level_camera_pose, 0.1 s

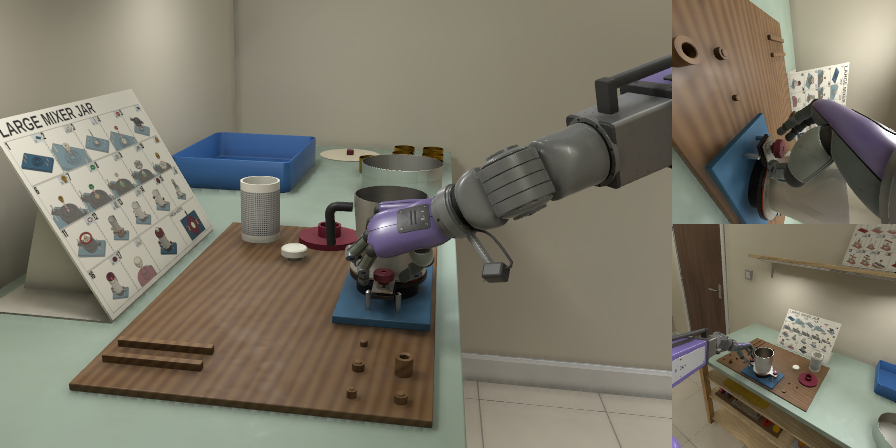R 71 326 835, -10 76 64, -100 -8 -6, 40, tips 15 20 122, 24 74 123, 6 75 123, -8 31 77, -18 33 68. Base. Camera 406, 1 30 95, 100 -2 0
R518582459490576564400492494040t500500500i500500500m500500500r500500500l500500500 B500500500

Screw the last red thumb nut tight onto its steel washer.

R518582459477580556405495470040i500500499l500500501
